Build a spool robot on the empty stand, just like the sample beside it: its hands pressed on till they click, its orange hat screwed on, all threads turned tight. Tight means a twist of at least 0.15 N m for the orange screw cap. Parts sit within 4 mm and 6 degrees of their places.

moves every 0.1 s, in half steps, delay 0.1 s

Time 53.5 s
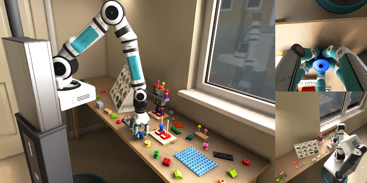C521 R506648473500600500539500592021t500481646i516495647m510514647r489515647l482494647e474488473

Rt500504501i496501500m498497500r503496500l501500500
Rt500501500i497501499m498498499r501499499l503501499
Rt500506496i489504493m493491493r506492494l511503493
Rt500512492i481507487m488484487r511485488l520506488
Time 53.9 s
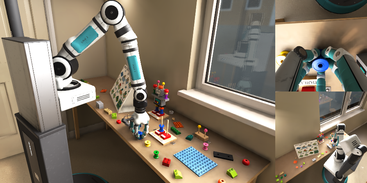C521 R506648473500600500539500592017t500483647i514495648m509512648r490514647l483495648e474488473

R500496500500502500500t500515490i477508484m486480484r514481485l524508484
R500478500
R504454501500502500500t500514492
R522428500500506500500r513482486
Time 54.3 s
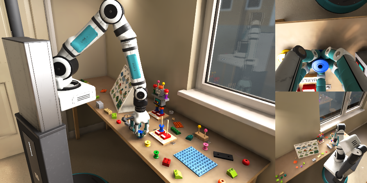C521 R506646473500600500540500592014t500485645i513496647m508511646r491513646l484495647e473487473

R543410500500512500500l523509485
R565406500500516500500
R584412500500516500500
R597422499500518500500
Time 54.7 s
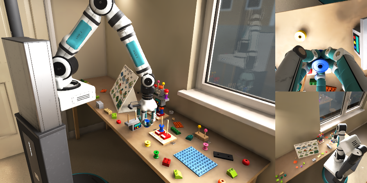C521 R516628473500600500547500588014t500485646i513496647m508511646r491513646l484495647e463478474

R601432500500518500500
R597440499500516500500
R589452499500512500500
R565478500500508500500
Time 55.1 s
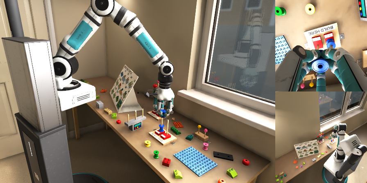C521 R540611473500600500559500581014t500485646i513496647m508511646r491513646l484495647e464479474

R539502499
R516506498501502498500
R503500499
Ri478507485r512481486l522509485
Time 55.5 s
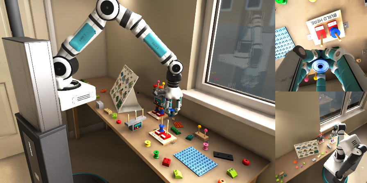C521 R548611473499600500561500579014t500485646i513496647m508511646r491513646l484495647e469484474

hold
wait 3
R496498499
hold
hold
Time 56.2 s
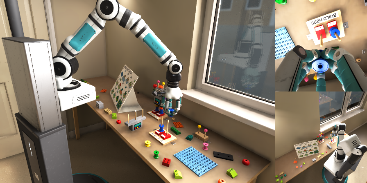C521 R547611473500600500561500579014t500485646i513495647m508511646r491512646l484495647e469483474

hold
R491504499
R487510498
R487516498
R487522498
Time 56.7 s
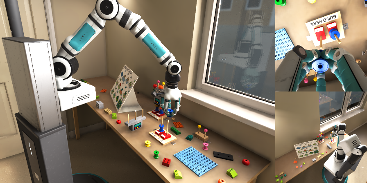C521 R546612473500600500561500579014t500485646i513495647m508511646r491512646l484495647e468483474

R491520499
R496514499
R498510499
R498510499
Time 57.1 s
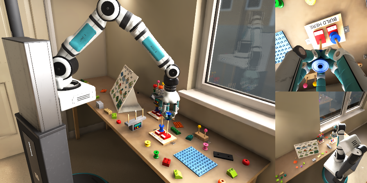C521 R545617473500600500561500579014t500485646i513495647m508511646r491512646l484495647e470484474

R498508499
R497508501
Rm487482486r511481487l522510485
hold
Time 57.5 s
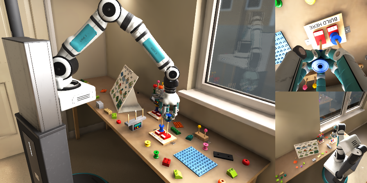C521 R545619473500600500561500579014t500485646i513495647m508511646r491512646l484495647e471486474

hold
R498512499
R498528499
R498546499
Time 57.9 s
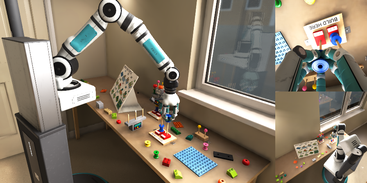C521 R545620473500600500561500579014t500485646i513496647m508511646r491512646l484495647e472486474

R497560498
R497568498
R498566499
R497550498
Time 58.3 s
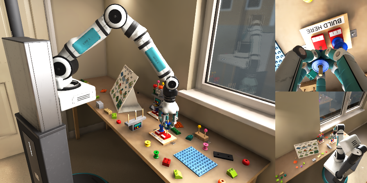C521 R545631473500600500561500579014t500485645i513496647m508511647r491513646l484496647e478493474

R497530498
R497512498
R498504499
hold
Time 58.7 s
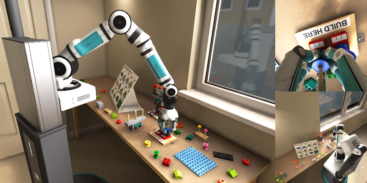C521 R545641473500600500561500579014t500485645i513496647m508511647r491513646l484496647e482498473

hold
Rt500510494i483505489m490486490r509485490l518507489
R497498498t500503498i494502497m496495497r503495497l506502497
Rt500499500i501500500m500501500r500501500l499500500
hold
Rt500499500m500500499r499500500
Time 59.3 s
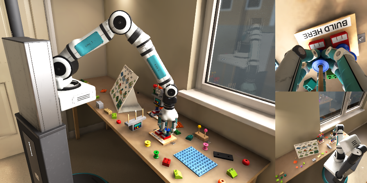C521 R545641473500600500561500579017t500484646i514496647m509513647r490514647l483495647e482498473

R497500501i500499499m500500499r499500499l499500499
Rt500497499i502499499m501501499r498501499l497499499
Rt500493500i509497499m505506499r496505499l493497499
Rt500489501i512496500m508511500r493509500l491496500
Rt500490501i511496500m507509500
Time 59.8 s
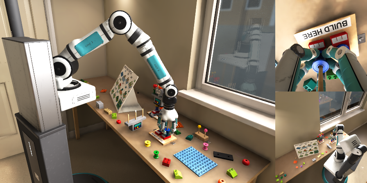C521 R544642473500600500561500579022t500480645i517495646m510515646r488516646l480494646e482498474

Rt500495501i507498501r497505501
R498492499i502499500m501501500
R498472499t500497500i504499500m502503500r498503500l496499500
R498448499t500493500i507498500m504505500r496505500l493498500
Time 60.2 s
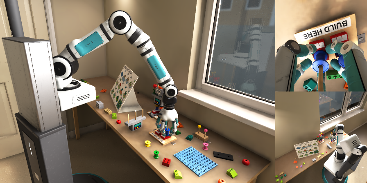C521 R545641473500600500561500579042t500471647i527491646m517523646r483524647l473491646e482498473

R497426501t500491500i509497500m506508500r495507500l491497500
R496416499t500493500r496506500
R492416497500504500500
R482428491500510500500
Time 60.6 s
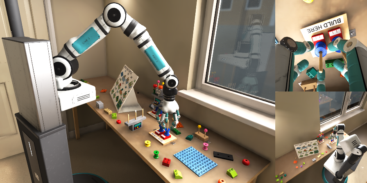C521 R544627473500600500561500579057t500463647i535489646m521530646r479530647l465489646e475489474

R456458473500520500500
R429492458500532500500
R415522451500542500500
R413542450499548502500
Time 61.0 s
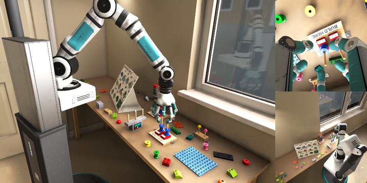C521 R536618467501600500573499569061t500462647i536488646m523531646r478531646l463488646e465481471

R420560454499548502500
R436570463500542500500
R461566476500530500500
R482550491500518500500
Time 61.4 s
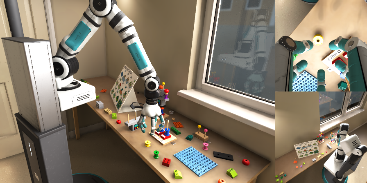C521 R519630458500600500592500540061t500462647i536488646m523531646r478531646l463488646e465481466

R494526498
hold
hold
hold
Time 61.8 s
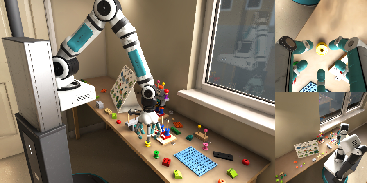C521 R517637456500600500595500532061t500462647i536488646m523531646r478531646l463488646e469485464

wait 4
R500506500t500502500i499500500m499499500r501498500l502501500
R502516501t500505500i496501500m498497500r503496500l504501500
R501524503
R499526502t500505500i496501500m498497500r503496500l504501500
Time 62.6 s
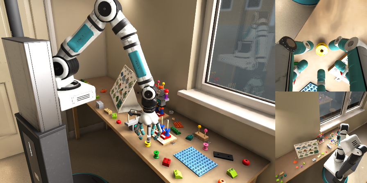C521 R517639456500600500595500532058t500464647i535488646m522531646r479530646l465488646e471486464

R500532500t500505500i496501500m498497500r503496500l504502500
R500536500t500505500i496502500m498497500r503496500l504502500
R497530501t500505500i496502500m498497500r503496500l504502500
R497520501t500505500i496502500m498497500r503496500l504501500
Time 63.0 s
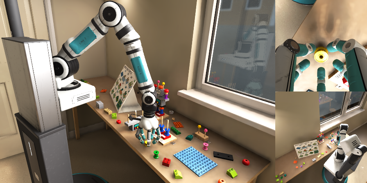C521 R517646457500600500595500532047t500470647i530490646m520527646r482525647l469490646e475491464

R498510499t500505500i496501500m498497500r503496500l504501500
Rt500505500i496501500m498497500r503496500l505501500
Rt500505500i496501500m498497500r503496500
Rt500505500i496501500m498497500r503496500l505501500
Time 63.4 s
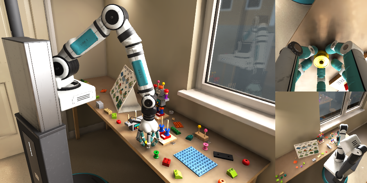C521 R517649457500600500595500532036t500476647i526492646m517524646r485521647l474492647e477493463

Rt500505500i496501500m498497500r503496500l505502500
Rt500505500i496501500m498497500r503496500
Rt500505500i496501500m498497500r503496500l505502500
Rt500503500i496502500m497496500r500499500l505502500
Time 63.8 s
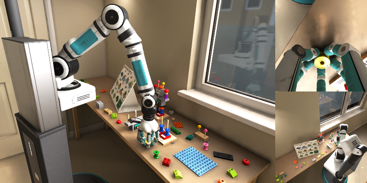C521 R517649456500600500595500532026t500482647i522493646m515521646r488516647l479493647e477493463

Rt500500499i496502500l505502500
Rt500499499i495502500m497496500l505502500
Ri500500499m500499500l505502500
Rt500504499i496501498m498497499r503495498l504501498
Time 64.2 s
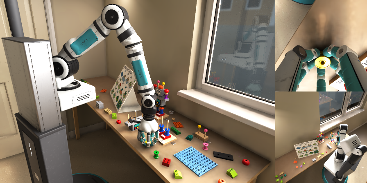C521 R517649457500600500595500532024t500483647i518494647m513518647r488516647l484495647e477493463

R499496502t500510495i487504493m493490493r509488493l512504492
R499480502t500515492i479507488m487483488r513482487l520506486
R501458503t500516491i478507486m486482486r514481486l521506486
R506428506500502500500m487483487
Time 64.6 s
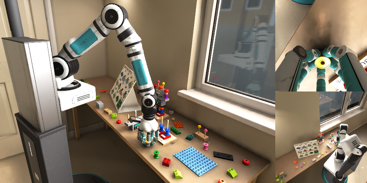C521 R517648457500600500595500532020t500484646i517494646m512516646r489515647l486496646e476492464

R513406516t500514492l520506486
R530398531500502500500
R543404548500504500500
R557416559
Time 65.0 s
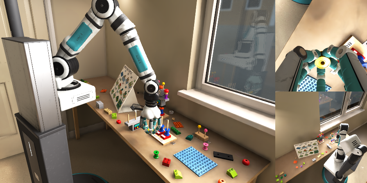C521 R521629460500600500595500531019t500485646i517494646m512516646r489514647l486496646e466481468

R564430566500502500500
R564444566500502500500
R557458562
R542484545502502501500
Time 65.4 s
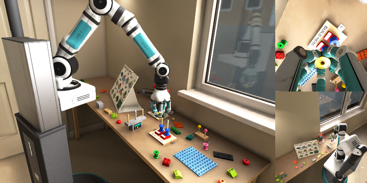C521 R534613474500600499596500529019t500485646i517494646m512516646r489514647l486496646e462478475

R524504525m486483487l519507487
R509508511
hold
hold
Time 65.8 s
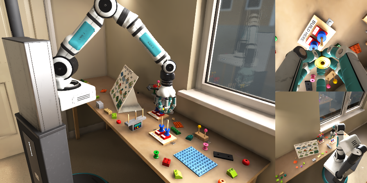C521 R541612481499600500596501528019t500485646i517494646m512516646r489515647l486496646e466481478

hold
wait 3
R497498498
hold
Rt500514491i479508487r515481485l519506488
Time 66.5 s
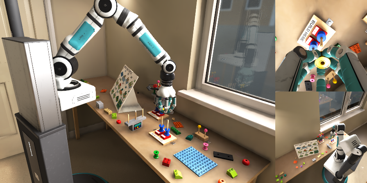C521 R541612481500600500596500528019t500485646i517494646m512516646r489515647l486496646e466481477

hold
hold
R492504502499500497500
R484512502
R482516502499500497500
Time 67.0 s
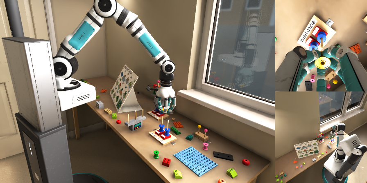C521 R540613481500600500596500528019t500486646i517495646m512516646r489515647l486496646e465481478

R486520503
R492520502
R494516501i479507487m486484487l518507488
R496512499
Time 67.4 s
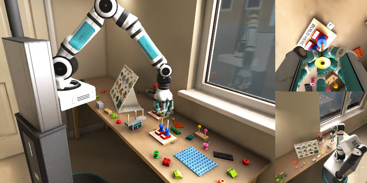C521 R538618482502600500596499528019t500486646i517495646m512516646r489515647l486496646e466481478

R497510498
R498508499
R498508499
hold
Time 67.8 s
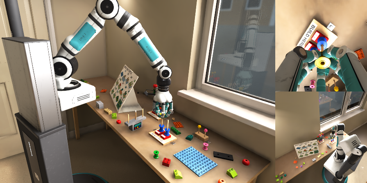C521 R538620482501600500596499528019t500486646i517495646m512516646r489515647l486496646e467482478

hold
hold
R498510499
R498526499
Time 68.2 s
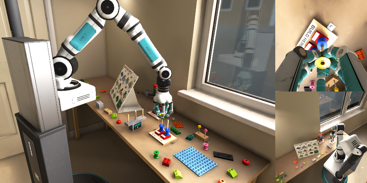C521 R538621482502600500596499528019t500486646i517495646m512516646r489515647l486496646e468483478

R498544499i479506487r516481484l517507489
R498554499
R498546499
R498530499499500497500
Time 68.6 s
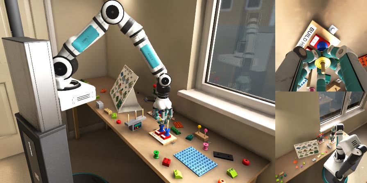C521 R538631482501600500596499528019t500486645i517495646m512516646r489515647l486496646e473488478

hold
hold
R498500499
hold
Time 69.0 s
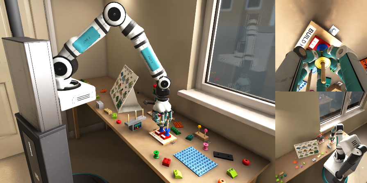C521 R538634482502600499596498528019t500486645i517495646m512516646r489515647l486496646e475490479

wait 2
Rt500509495i486505492m490489492r511487491l511504494
R498500499t500502499i496501498m498497498r503497498l503501499
Rt500499500i501500500m500501500r500501500l499500500
Rm500501500
Rt500499500i501500500m500501500r499501500l499500500
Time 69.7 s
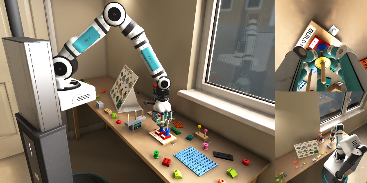C521 R538634482503600499596498528021t500484646i517495646m513517646r489515647l485496646e475490479

Ri501499500m500501500l499500500
Rt500496500i504499500m502503500r498503500l496499500
Rt500490500i509497501m505507500r495507500l490496500
Rt500488500i511496501m507510500r494509500l487495500
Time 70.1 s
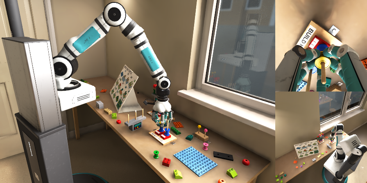C521 R538634482502600499596498528025t500483646i519494646m513519646r488517647l483496646e475490479

Rt500492500i507497500m504506500r496505500l491496500
Ri502499500m501502500
R498494499t500498500i501500500m500499500r499501500l498499500
R497476501t500495500i504499500m502502500r497504500l495499500
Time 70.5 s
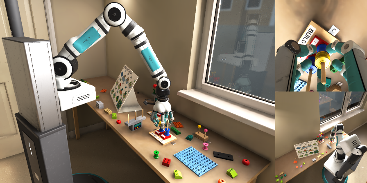C521 R538634482502600499596498528044t500472646i528491646m519526646r483524647l473491646e475490479

R497452501t500491500i507498500m504506500r495506500l492498500
R496428499t500492500i508497500m504506500r495506500l492497500
R491416503m503504500
R466420523500498500500m501501500
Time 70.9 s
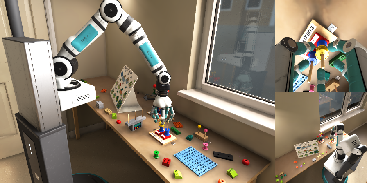C521 R538627482503600499596498528054t500465646i532490646m521529646r480528647l467490646e470484478

R439434546502494501500
R413462562501494503500r500501500
R398488574499494502500
R392506577500492500500
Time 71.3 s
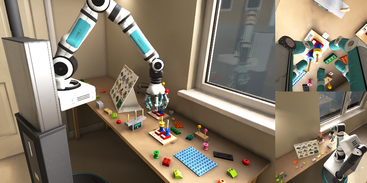C521 R525611491502600500595498531060t500462646i537488646m523531646r477531647l463488646e455474481

R392512577500490500500
R392516577502490501500
R393518578502490501500
R395518579501490503500
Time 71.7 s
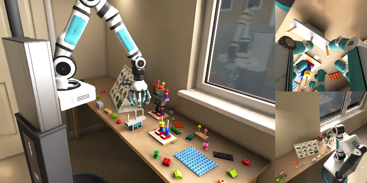C521 R505613506503600499593498537061t500462646i537488646m523531646r477531647l463488646e444469487

R397518580501490503500
R399518584502490501500
R402518586502488501500
R404518590502488504500
